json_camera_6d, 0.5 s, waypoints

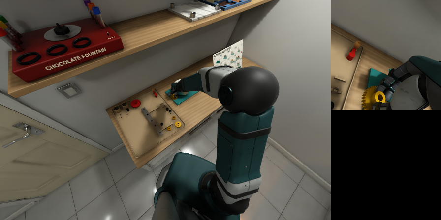R 66 -110 799, 0 54 84, -22 -82 52, 13, tips 15 29 124, 24 59 125, 6 56 125. Base. Head 26 58. Camera 782, 0 -53 -85
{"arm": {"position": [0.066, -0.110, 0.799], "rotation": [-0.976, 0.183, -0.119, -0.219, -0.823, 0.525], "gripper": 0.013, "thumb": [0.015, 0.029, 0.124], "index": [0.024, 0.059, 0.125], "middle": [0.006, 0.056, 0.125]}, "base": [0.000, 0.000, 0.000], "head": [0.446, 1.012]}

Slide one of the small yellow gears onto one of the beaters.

{"arm": {"position": [0.110, -0.230, 0.799], "rotation": [-0.992, 0.105, -0.069, -0.126, -0.838, 0.530], "gripper": 0.000, "thumb": [0.015, 0.041, 0.120], "index": [0.022, 0.051, 0.122], "middle": [0.005, 0.051, 0.123]}, "base": [0.000, 0.000, 0.000], "head": [0.444, 1.011]}
